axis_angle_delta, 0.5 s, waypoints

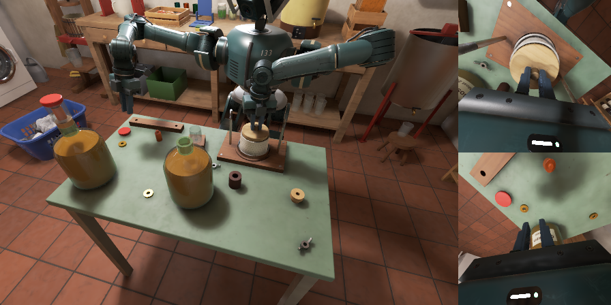R 464 -364 926, 24 -5 -97, 20 98 0, 20. L 332 105 895, -1 -1 -100, -46 89 0, 17. Base. Camera 995 253 1400, -68 -26 -69, -37 93 2

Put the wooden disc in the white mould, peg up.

right position: -0.1 0.0 0.1
left position: 0.0 0.0 -0.8; rotation: 0.78 -0.63 0.07 0.8; gripper: 0.0
